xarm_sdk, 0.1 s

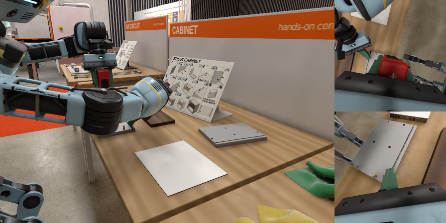R 551 -82 792, -39 55 -74, 81 58 0, 0. L 448 -108 957, 1 -35 -94, -100 -1 0, 42. Base. Camera 283 -895 1139, 45 83 -33, 88 -48 1
right.set_servo_cartesian([550.7, -81.8, 791.5, 179.8, -42.5, 125.7])
right.set_gripper_position(0)
left.set_servo_cartesian([447.7, -108.4, 956.9, -179.9, -20.5, -89.2])
left.set_gripper_position(323)
base.move(0.0, 0.0, 0.0)

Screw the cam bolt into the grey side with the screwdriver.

right.set_servo_cartesian([551.0, -81.7, 785.6, 180.2, -42.2, 125.3])
right.set_gripper_position(3)
left.set_servo_cartesian([448.2, -109.4, 940.1, -180.1, -20.2, -89.9])
left.set_gripper_position(248)
base.move(0.0, -0.1, 0.0)
